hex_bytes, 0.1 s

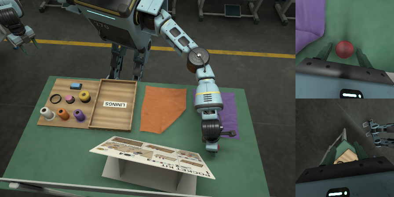R -657 738 780, 1 100 -1, 65 0 76, 56. L 332 892 269, 33 94 -9, -25 0 -97, 76. Base. Camera 920, 0 85 52, 100 0 0

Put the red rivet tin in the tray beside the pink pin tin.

8008008008008008007EC80080080080080080095E800800800
